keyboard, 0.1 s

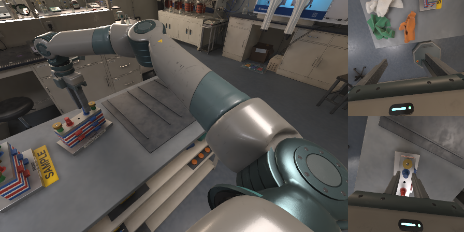R -396 427 521, 0 100 0, 86 0 -51, 38. L -500 190 -102, 1 100 0, 73 -1 69, 128. Base. Head -43 42. Camera 570, 0 68 74, 100 0 0

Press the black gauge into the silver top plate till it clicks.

R> d2 r8 w1 z5
